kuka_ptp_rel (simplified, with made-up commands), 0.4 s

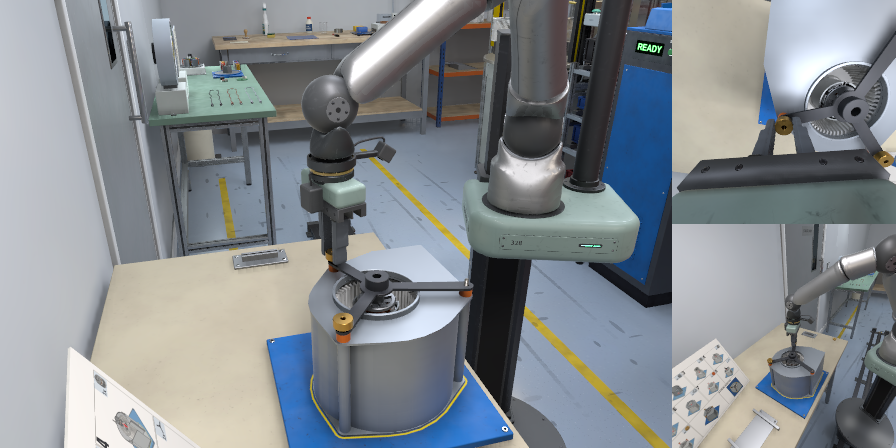R joints 12 33 -42 103 26 55 -13, 410 -347 200, 0 0 -100, 79 61 0, 24. Torso joints 569. Base. Camera 1137 -239 586, -90 -13 -42, -13 99 -2

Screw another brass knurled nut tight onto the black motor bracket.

PTP_REL {A1 -7.58, A2 5.00, A3 -11.78, A4 -0.11, A5 8.66, A6 3.73, A7 44.85}
GRIP(0.0)
